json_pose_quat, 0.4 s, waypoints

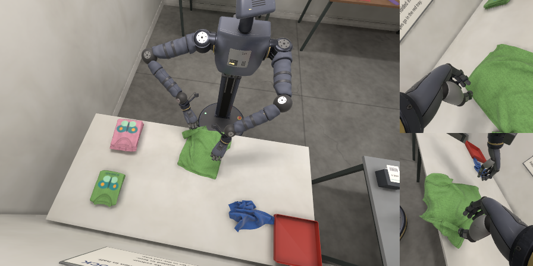R 411 -231 148, 0 0 -100, 73 69 0, 35, tips 15 22 124, 21 72 126, 4 72 125, -13 72 122, -28 74 109. L 612 -50 148, 0 0 -100, -89 45 0, 16, tips 15 -33 123, 21 -63 125, 4 -66 125, -12 -63 122, -28 -65 109. Base. Camera 1002 -98 1298, -41 -6 -91, -16 99 1
{"right": {"position": [0.411, -0.231, 0.148], "rotation": [0.001, 0.397, 0.918, 0.000], "gripper": 0.035, "thumb": [0.015, 0.022, 0.124], "index": [0.021, 0.072, 0.126], "middle": [0.004, 0.072, 0.125], "ring": [-0.013, 0.072, 0.122], "little": [-0.028, 0.074, 0.109]}, "left": {"position": [0.612, -0.050, 0.148], "rotation": [0.002, 0.525, -0.851, -0.001], "gripper": 0.016, "thumb": [0.015, -0.033, 0.123], "index": [0.021, -0.063, 0.125], "middle": [0.004, -0.066, 0.125], "ring": [-0.012, -0.063, 0.122], "little": [-0.028, -0.065, 0.109]}, "base": [0.000, 0.000, 0.000]}

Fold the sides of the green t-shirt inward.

{"right": {"position": [0.408, -0.223, 0.148], "rotation": [0.000, 0.395, 0.919, 0.000], "thumb": [0.015, 0.023, 0.125], "middle": [0.004, 0.071, 0.126]}, "left": {"position": [0.621, -0.061, 0.149], "rotation": [0.001, 0.527, -0.850, 0.002], "gripper": 0.014, "thumb": [0.015, -0.034, 0.123], "middle": [0.004, -0.062, 0.124], "ring": [-0.012, -0.062, 0.122], "little": [-0.028, -0.066, 0.109]}, "base": [0.000, 0.000, 0.001]}
